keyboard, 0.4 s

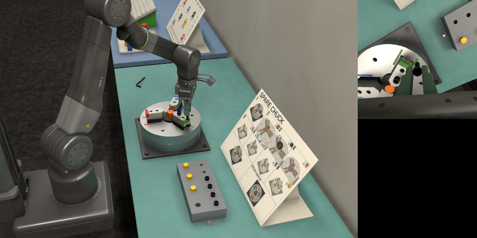R 30 852 1235, 1 100 0, -21 0 -98, 15. Base. Camera 1051, 0 59 81, 100 0 0

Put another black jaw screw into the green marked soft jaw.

> a13 f3 w38 e1 x15
